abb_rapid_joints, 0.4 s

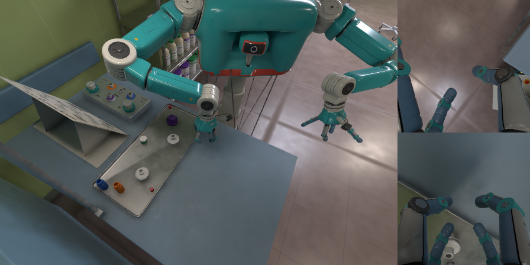R joints 70 57 -84 119 76 -74 120, 366 -207 939, 0 1 -100, 74 -67 0, 46, tips 0 -30 123, 29 0 123, 0 30 123, -29 0 123. L joints 57 56 -63 123 -125 103 25, 418 273 994, 27 28 -92, 66 -75 -3, 36, tips 0 25 124, 96 0 108, 0 -24 123, -96 0 108. Torso joints 538. Base. Camera 813 -284 1578, -59 7 -81, 7 100 3
T_ROB_R: MoveAbsJ [69.6,56.8,-83.9,119.5,76.2,-74.3,120.4], vmax, fine, tool0;
T_ROB_R: g_MoveTo 45.9;
T_ROB_R: Set_thumb [0.0,-29.6,123.2];
T_ROB_R: Set_index [29.3,0.0,123.0];
T_ROB_R: Set_middle [0.0,29.6,123.1];
T_ROB_R: Set_ring [-29.4,0.0,122.9];
T_ROB_L: MoveAbsJ [57.4,56.0,-62.5,123.3,-124.5,102.9,24.6], vmax, fine, tool0;
T_ROB_L: g_MoveTo 35.6;
T_ROB_L: Set_thumb [0.0,24.9,123.6];
T_ROB_L: Set_index [96.5,0.0,108.3];
T_ROB_L: Set_middle [0.0,-24.1,123.4];
T_ROB_L: Set_ring [-96.3,0.0,108.4];
Set_torso [538.0];
Set_base [0.0,0.0,0.0];

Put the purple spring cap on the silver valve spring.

T_ROB_R: MoveAbsJ [69.5,56.9,-83.9,119.4,76.1,-74.1,120.2], vmax, fine, tool0;
T_ROB_R: g_MoveTo 46.1;
T_ROB_R: Set_thumb [0.0,-29.7,123.2];
T_ROB_R: Set_index [29.4,0.0,122.9];
T_ROB_R: Set_middle [0.0,29.8,123.0];
T_ROB_R: Set_ring [-29.5,0.0,122.9];
T_ROB_L: MoveAbsJ [57.6,55.7,-62.6,122.9,-124.5,103.0,24.5], vmax, fine, tool0;
T_ROB_L: g_MoveTo 36.2;
T_ROB_L: Set_index [96.0,0.0,108.6];
T_ROB_L: Set_middle [0.0,-24.9,123.5];
Set_base [-1.2,8.5,-11.0];
